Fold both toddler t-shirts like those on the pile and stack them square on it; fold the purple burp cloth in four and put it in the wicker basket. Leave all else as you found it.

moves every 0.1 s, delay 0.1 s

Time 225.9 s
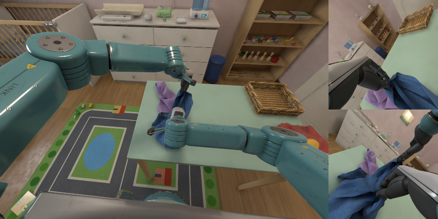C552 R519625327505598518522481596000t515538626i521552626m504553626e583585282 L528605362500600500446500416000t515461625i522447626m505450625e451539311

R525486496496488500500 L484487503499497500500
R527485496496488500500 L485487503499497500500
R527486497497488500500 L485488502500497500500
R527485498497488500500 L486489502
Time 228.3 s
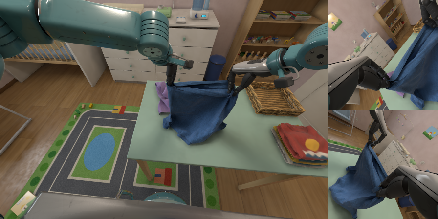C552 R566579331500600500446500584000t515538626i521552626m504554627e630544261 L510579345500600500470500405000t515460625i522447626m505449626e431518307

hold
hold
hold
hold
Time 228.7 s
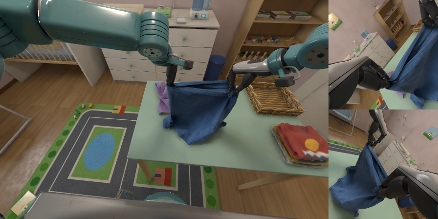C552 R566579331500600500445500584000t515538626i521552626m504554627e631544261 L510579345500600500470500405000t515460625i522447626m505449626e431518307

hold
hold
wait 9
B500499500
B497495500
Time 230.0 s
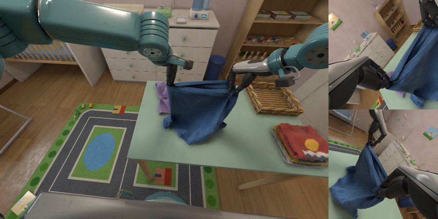C552 R566579331500600500445500584000t515538626i521552626m504554627e631544261 L510579345500600500470500405000t515460625i522447626m505449626e431518307

B490488500
B483478500
B476469500
L501500499 B471462500
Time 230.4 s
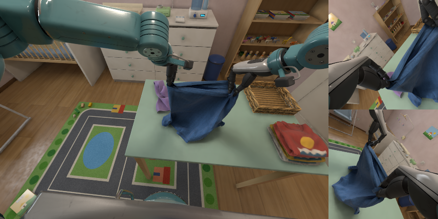C552 R566579331500600500445500584000t515538626i521552626m504554627e631544261 L511579345501600500470500405000t515460625i522447626m505449626e432518307

B467456500
B464452500
B462450500
B461450500
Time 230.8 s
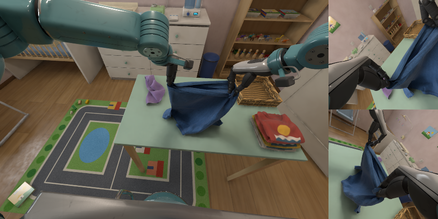C552 R566579331500600500445500584000t515538626i521552626m504554627e631544261 L511579345501600500470500405000t515460625i522447626m505449626e432518307

R501501501 B463452500
B466455500
B470460501
B475467501
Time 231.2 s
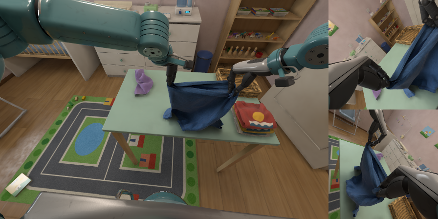C552 R566579331500600500445500584000t515538626i521552626m504554627e630544262 L510579345500600500470500405000t515460625i522447626m505449626e431518308

B481476500
B488485500
B495494500
hold
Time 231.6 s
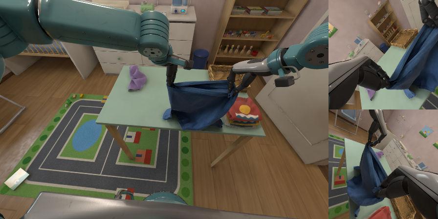C552 R566579332500600501445500584000t515538626i521552626m504554627e630544262 L510579345500600500470500405000t515460625i522447626m505449626e431518308

hold
hold
hold
R500500500500500500500 L500500500500500500500
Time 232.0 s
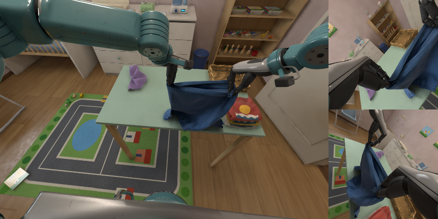C552 R566579331500600500445500584000t515538626i521552626m504554627e631544261 L511579345500600500470500405000t515460625i522447626m505449626e432518307

hold
hold
hold
hold
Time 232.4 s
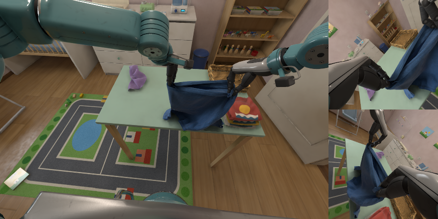C552 R566579331500600500445500583000t515538626i521552626m504554627e630544261 L511579345501600500470500405000t515460625i522447626m505449626e431518307

L499501500
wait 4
R500502499501501500500 L497502498
R498503497502500501500 L495503496
R496505494502499502500 L491505493
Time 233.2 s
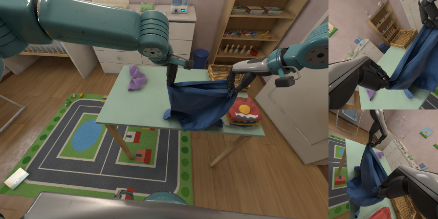C552 R565579331500600501445499583000t515538626i521552626m504554627e631544261 L510579344501600500470500405000t515460625i522447626m505449626e431518307

R494506493503499503500 L489506491
R492507491504499504500 L487507488500501501500
R490507490505499504500 L485508486
R490507489506498504500 L484509486
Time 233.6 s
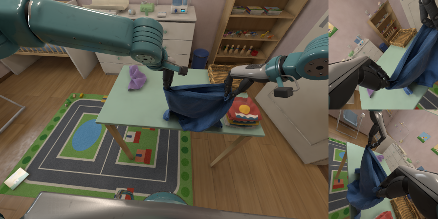C552 R562581328495600506442492581000t515538626i521552626m504554627e632546258 L507581341501600501469501405000t515460625i522447626m505449626e427519306

R490508489506498505500 L484509486499501500500
R490509489505498505500 L484509486
R490508490505498504500 L484509486500501501500
R490508490505498504500 L484509486e486500495
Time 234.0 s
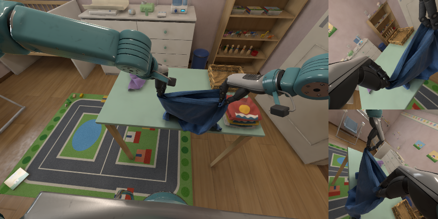C552 R557584324488598514440482578000t515538626i521552626m504554627e634548253 L501584335501600500468501405000t515460625i522447626m505449626e420520305

R490508489505498505500 L484508486
R490508489505499505500 L484508486499501501500
R490509490506499504500 L484509486
R490509490506498504500 L484509486
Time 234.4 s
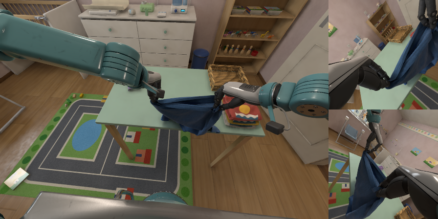C552 R552587319481596521438472574000t515539626i521552626m504554627e635550249 L494587329501600501467501406000t515460625i522447626m505449626e414521303

R490508490505498505500 L484509485500501501500
R491508490505498505500 L484508485
R491508490505498505500 L484508486
R491508490505499504500 L485508488499501501500
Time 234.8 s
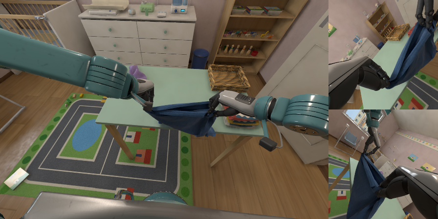C552 R547590315474592528438462568000t515539626i521552626m504554627e636553246 L488590323501600501465501406000t515460625i522447626m505449626e408523300

R492507492504499503500 L487507489
R494505494503499503500 L490506491
R497504496502500502500 L493505494
R500502499501500501500 L495503497
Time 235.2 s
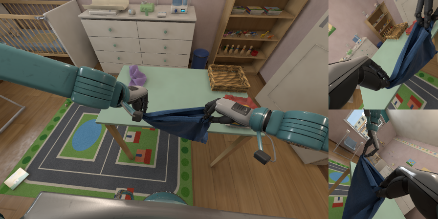C552 R543593311468589533438454563000t515539626i521552626m504554627e636556244 L484592318500600500464501407000t515460625i522447626m505449626e403525298

R501501501 Le500496499
hold
hold
hold
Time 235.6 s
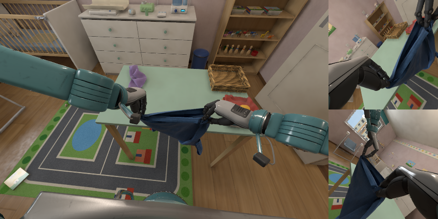C552 R542593311467588533437453562000t515539626i521552626m504554627e636556243 L483593317500600500465500406000t515460625i522447626m505449626e403524297

hold
hold
hold
hold
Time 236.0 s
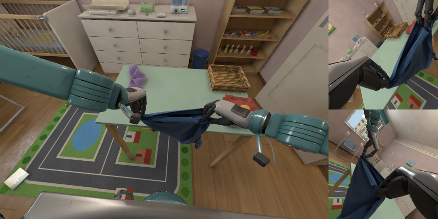C552 R542593311467588533438453562000t515539626i521552626m504554627e636556243 L483593317500600500465500406000t515460625i522447626m505449626e403524297

hold
hold
hold
hold
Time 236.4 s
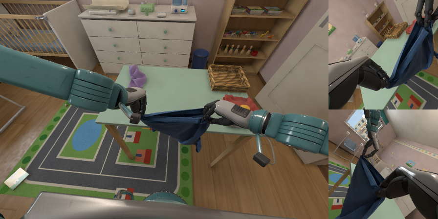C552 R542593311467588533438453562000t515539626i521552626m504554627e636556243 L483593317500600500465500406000t515460625i522447626m505449626e403524297

hold
hold
hold
hold
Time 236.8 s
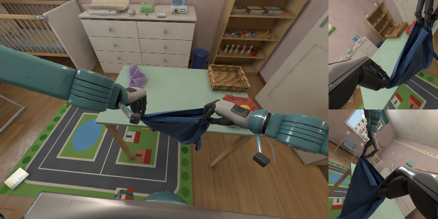C552 R542593311467588533438453562000t515539626i521552626m504554627e636556243 L483593317500600500465500406000t515460625i522447626m505449626e403524297

hold
hold
hold
hold
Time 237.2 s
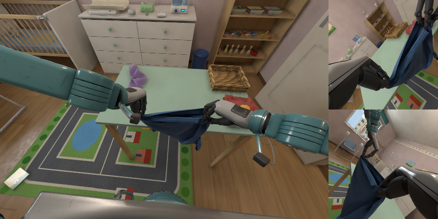C552 R542593311467588533438453562000t515539626i521552626m504554627e636556243 L483593317500600500465500406000t515460625i522447626m505449626e403524297

hold
hold
hold
hold
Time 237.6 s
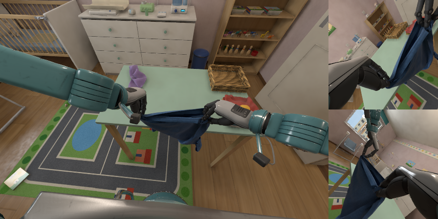C552 R542593311467588533438453562000t515539626i521552626m504554627e636556243 L483593317500600500465500406000t515460625i522447626m505449626e403524297

R501503498 L498504497
R501507495499502499500 L498507494
R501511492 L498512490
R501514489499502499500 L498515487
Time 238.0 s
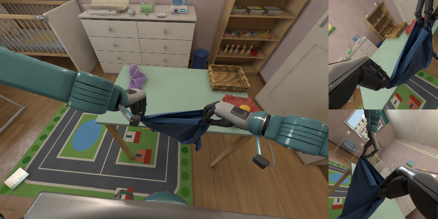C552 R542594309467589533438454563000t515539626i521552626m504554627e636557242 L483594316500600500465500406000t515460625i522447626m505449626e403525297

R501519487498503498500 L497519486
R501522488497503498500 L498522487
R500522491497503498500 L498524489
R501522493498502497500 L497524492
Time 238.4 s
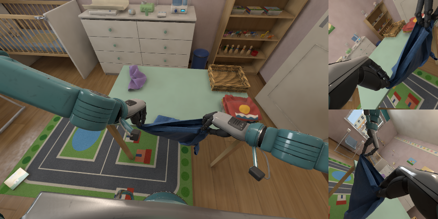C552 R542602304470590531438457565000t515539626i521552626m504554627e636560240 L482601311500600500464500407000t515460625i522447626m505449626e404531299

R501523497498502497500 L498523495e503515503
R502524500498503498500 L498524498e503514503
R502525501 L498525500e503515502
R502525501499503499500 L498526500e503518501
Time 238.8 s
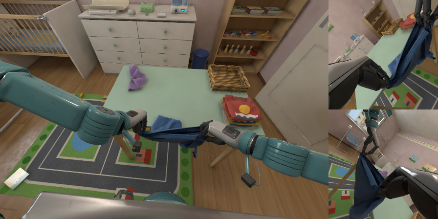C552 R542611302473592529438460568000t515539626i521552626m504554627e634565240 L482611309500600500465500406000t515460625i522447626m505449626e405537300

R502525501498503498500 L498526500e503517501
R502526502 L498526500e503517501
R503526503499502498500e495511501 L498527501e503517500
R502526502498503499500e494511501 L499527501e504517500
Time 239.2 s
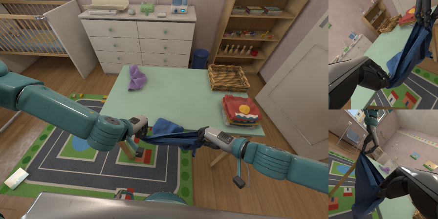C552 R542621302475593528439463570000t515539626i521552626m504554627e632570239 L482621309500600500465500406000t515460625i522447626m505450626e407544301

R502524502499503499500e494511501 L499525501e503515500
R502522503499502499500e494511500 L498522501e503513499
R502518502499502499500 L498517501
R502512502499502499500 L498513501
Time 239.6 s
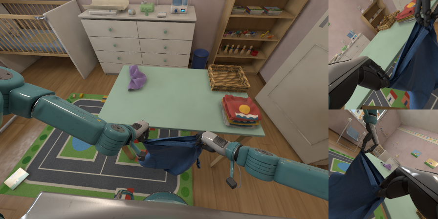C552 R542631303477594527440465571000t515539626i521552626m504554627e630574240 L482631309500600500465500406000t515460625i522447626m505450626e409551301

R502507501 L498508500
hold
hold
R502501501
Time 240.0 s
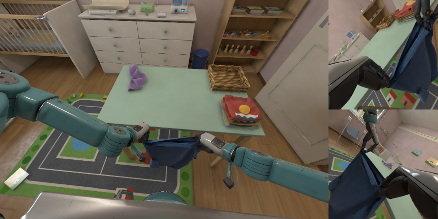C552 R542634303478594526440466572000t515539626i521552626m504554627e629576240 L482634310500600500464500407000t515460625i522447626m505450626e409553301

hold
hold
hold
hold
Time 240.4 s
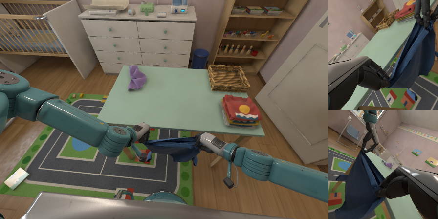C552 R542634303478594526440466572000t515539626i521552626m504554627e629576240 L482634310500600500464500407000t515460625i522447626m505450626e409553301

hold
hold
hold
hold
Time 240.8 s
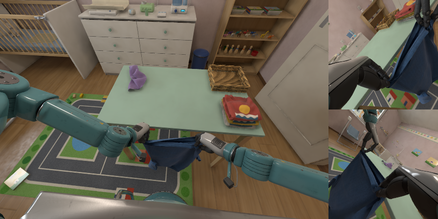C552 R542634303478594526440466572000t515539626i521552626m504554627e629576240 L482634310500600500464500407000t515460625i522447626m505450626e409553301

hold
hold
hold
hold
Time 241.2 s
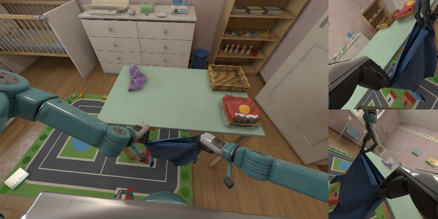C552 R542634303478594526440466572000t515539626i521552626m504554627e629576240 L482634310500600500464500407000t515460625i522447626m505450626e409553301

hold
hold
hold
hold
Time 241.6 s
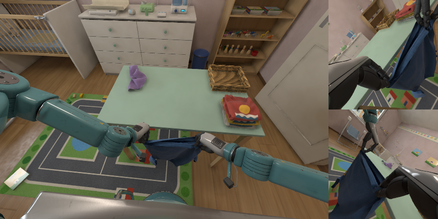C552 R542634303478594526440466572000t515539626i521552626m504554627e629576240 L482634310500600500464500407000t515460625i522447626m505450626e409553301

hold
hold
hold
hold
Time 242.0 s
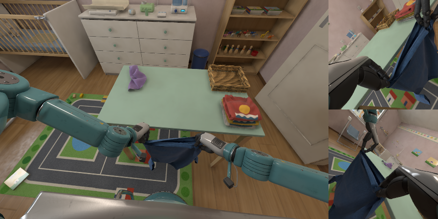C552 R542634303478594526440466572000t515539626i521552626m504554627e629576240 L482634310500600500464500407000t515460625i522447626m505450626e409553301

hold
hold
hold
hold
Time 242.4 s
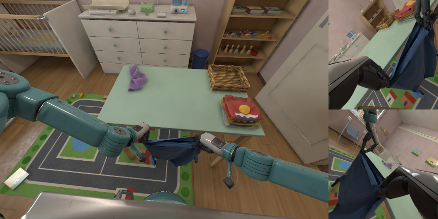C552 R542634303478594526440466572000t515539626i521552626m504554627e629576240 L482634310500600500464500407000t515460625i522447626m505450626e409553301

hold
hold
hold
hold
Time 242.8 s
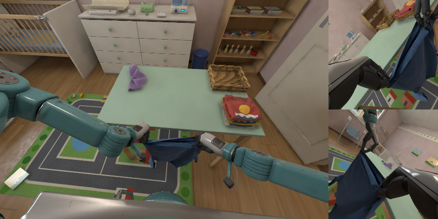C552 R542634303478594526440466572000t515539626i521552626m504554627e629576240 L482634310500600500464500407000t515460625i522447626m505450626e409553301

hold
hold
hold
hold
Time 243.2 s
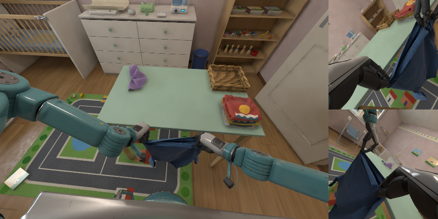C552 R542634303478594526440466572000t515539626i521552626m504554627e629576240 L482634310500600500464500407000t515460625i522447626m505450626e409553301

hold
hold
hold
hold
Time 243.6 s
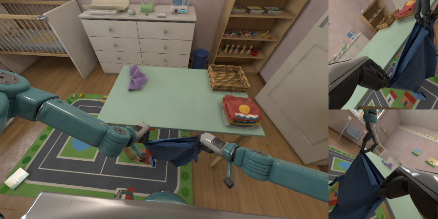C552 R542634303478594526440466572000t515539626i521552626m504554627e629576240 L482634310500600500464500407000t515460625i522447626m505450626e409553301

hold
hold
hold
hold
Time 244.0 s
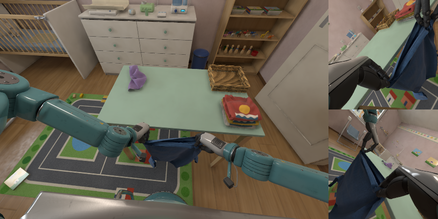C552 R542634303478594526440466572000t515539626i521552626m504554627e629576240 L482634310500600500464500407000t515460625i522447626m505450626e409553301

hold
hold
hold
hold
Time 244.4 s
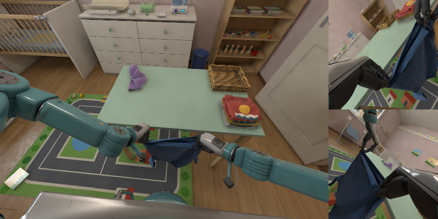C552 R542634303478594526440466572000t515539626i521552626m504554627e629576240 L482634310500600500464500407000t515460625i522447626m505450626e409553301

hold
hold
hold
hold
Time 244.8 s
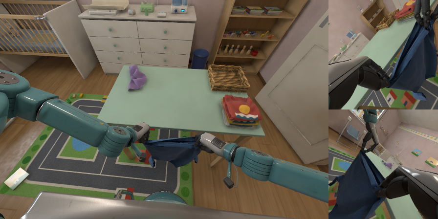C552 R542634303478594526440466572000t515539626i521552626m504554627e629576240 L482634310500600500464500407000t515460625i522447626m505450626e409553301

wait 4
B503500500
B513500500
B526500500
B538500499
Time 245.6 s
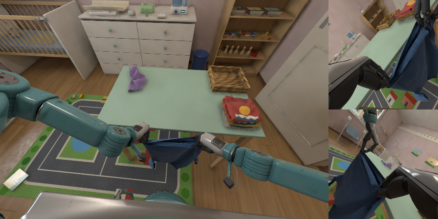C552 R542634303478594526440465572000t515539626i521552626m504554627e629576239 L482634310500600501464501407000t515460625i522447626m505450626e409553301

B548500499
B555500499
B559500499
B560499499
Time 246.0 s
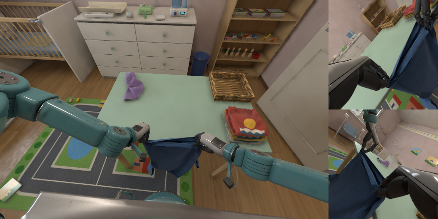C552 R542634303478594526440466572000t515539626i521552626m504554627e628576236 L482634310500600500464500407000t515460625i522447626m505450626e409553298

B559499499
B554499499
B545500499
B535500499
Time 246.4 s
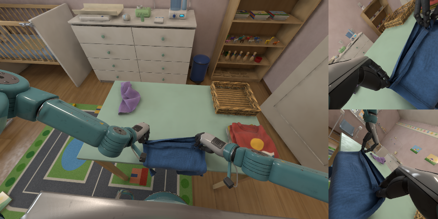C552 R542635303478594526440466572000t515539626i521552626m504554627e628576237 L482634309500600500464500407000t515460625i522447626m505450626e409553298

B523500500
B510500500
hold
hold
